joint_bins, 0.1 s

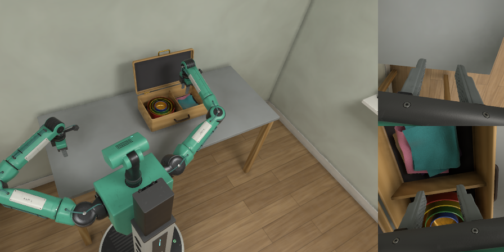R joints 135 73 -116 72 -84 109 -85, 523 -669 1005, 1 0 -100, -99 15 -1, 46. L joints 112 46 -85 114 112 -101 -31, 478 183 982, 0 -1 -100, -98 21 0, 44. Torso joints 440. Base. Camera -577 311 2293, 48 -46 -75, -60 -79 11

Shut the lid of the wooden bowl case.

128 129 128 129 128 127 128 106 127 128 128 129 127 129 128 101 132 128 128 128
